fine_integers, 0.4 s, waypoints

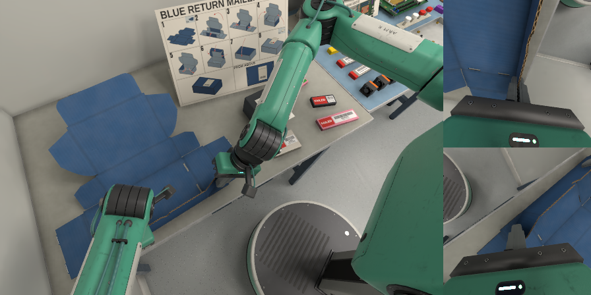R 462 102 54, 24 36 -90, 65 63 42, 0. L 553 340 57, 9 24 -97, -93 37 0, 3. Base. Camera 345 280 690, 25 -38 -89, -82 -58 2
46211,10166,5426,11401,27535,6604,0,55308,33965,5726,-16369,24148,2172,251,0,0,0

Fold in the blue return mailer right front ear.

52298,14340,5279,11621,29014,5495,11,55324,33963,5324,-16420,24267,2202,0,-15,1,7
